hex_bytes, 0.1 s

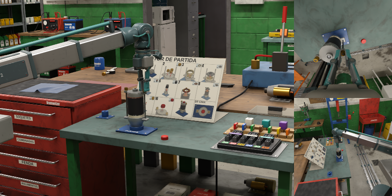R -25 409 1971, 0 100 0, 74 0 -67, 12. Base. Camera 1480, -1 22 97, 100 3 0

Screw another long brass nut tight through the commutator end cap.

8008008007FE800A78FF5800800800
